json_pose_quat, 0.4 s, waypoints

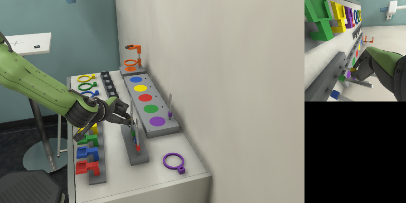R 322 -648 86, 65 -44 -62, 56 83 0, 3, tips 15 33 124, 16 58 125, 7 44 66, -10 41 57. Base. Camera -151 -1150 602, 64 55 -54, 65 -76 0
{"arm": {"position": [0.322, -0.648, 0.086], "rotation": [0.419, 0.263, 0.859, -0.129], "gripper": 0.003, "thumb": [0.015, 0.033, 0.124], "index": [0.016, 0.058, 0.125], "middle": [0.007, 0.044, 0.066], "ring": [-0.010, 0.041, 0.057]}, "base": [0.000, 0.000, 0.000]}

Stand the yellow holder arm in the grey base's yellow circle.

{"arm": {"position": [0.322, -0.647, 0.093], "gripper": 0.000, "thumb": [0.016, 0.041, 0.121], "index": [0.017, 0.051, 0.123], "middle": [0.007, 0.044, 0.064], "ring": [-0.010, 0.042, 0.057]}, "base": [0.000, 0.000, -0.001]}
